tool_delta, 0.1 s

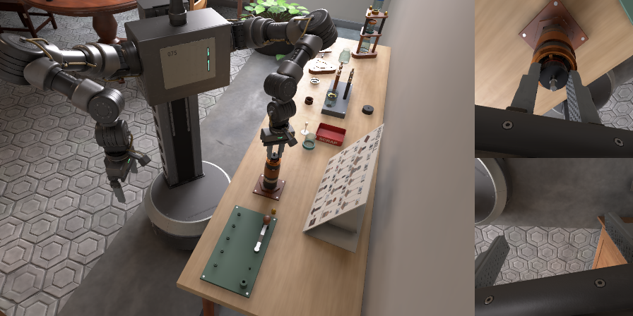R -317 802 682, 0 100 0, -9 0 -100, 110. L 164 856 882, 0 100 0, -97 0 -25, 30. Base. Camera 1764, 2 70 71, 100 -3 0

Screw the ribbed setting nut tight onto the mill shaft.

R500500500 L499500500500500565492
